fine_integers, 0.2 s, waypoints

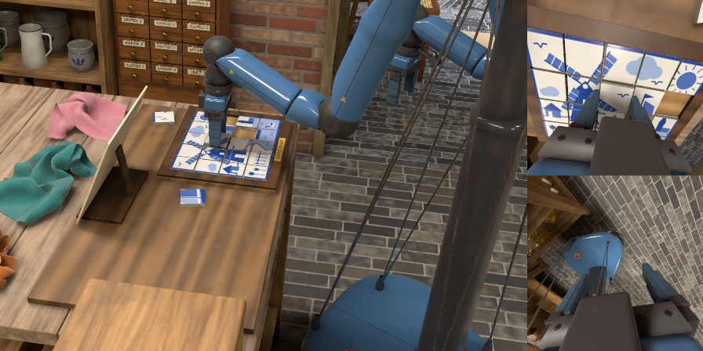R 220 -230 61, 0 0 -100, 0 -100 0, 94. L 480 264 55, 0 0 -100, 45 -89 0, 54. Base. Camera -465 1496 983, 45 -70 -56, -82 -57 5
21979,-23046,6149,31412,23,13,9400,48029,26409,5453,-30563,-7252,40,5377,0,0,0

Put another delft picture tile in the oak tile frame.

21976,-23040,6150,31413,23,11,9400,48039,26410,5026,-30562,-7252,24,4377,13,-16,-2
